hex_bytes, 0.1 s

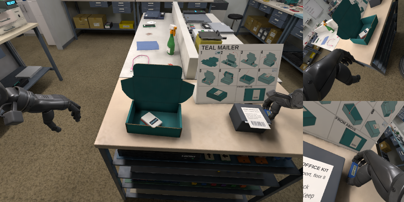R 561 529 484, 0 100 0, 31 0 95, 59, tips 15 10 124, 21 84 125, 4 84 125, -13 78 121, -28 79 109. L -290 400 320, 0 100 0, -68 0 -73, 48, tips 15 -15 124, 21 -78 125, 4 -78 125, -12 -79 122, -27 -81 109. Base. Head 3 42. Camera 553, 0 68 73, 100 0 0

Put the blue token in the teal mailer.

8167F86ED8008008008A4800800800800800800800800800800800800800800800800800800800800800816800800800800800800800800800800800800800800800800800800800800
